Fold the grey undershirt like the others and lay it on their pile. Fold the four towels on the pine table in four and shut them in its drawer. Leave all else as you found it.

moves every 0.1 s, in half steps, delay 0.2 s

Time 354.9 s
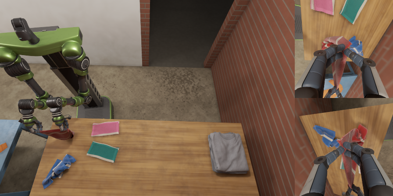C562 R291796333502596472502528596000t500494646i512506646m488507647e272820407 L342796337503596473515473405000t500508644i512495645m488492644e357818414

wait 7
R501496502 L499496503
R501488502e501488497 L499488503e499488498
R501474502e501476497 L499474503e500476500
R499460503e500460500 L501460502e500460500
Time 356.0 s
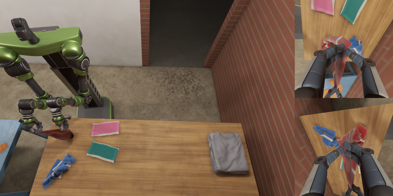C562 R291796333502596473502527596000t500494646i512506646m488507647e272820407 L342796337503596473515473405000t500508644i512495645m488492644e357818414

R499450503e501450497 L499450503e501450497
R499438503e503444491 L499438503e497444492
R499434503e504442488 L499434503e496442491
R501438502e503444491 L501438502e497444492
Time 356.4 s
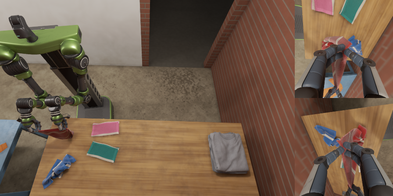C562 R291791333502596473502527596000t500494646i512506646m488507647e273815407 L342790336503596473515473405000t500508644i512495645m488492644e357813414

R499444503e501446494 L501444502e499446496
R499450503e500448500 L501450502e502450499
R499448503e499448498 L501448504e502448499
R499450503e498448501 L501450504e501448502
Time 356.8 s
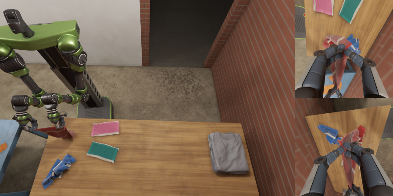C562 R291780333502596473502527596000t500494646i512506646m488507647e273806405 L342780336503596473515473405000t500508644i512495645m488492644e356803412

R501448502e500448500 L501446504e500448500
R501446502e501446497 L501446502e501446497
R501448502e500448500 L501448502e502448499
R499448503e500448500 L501448502e502448499
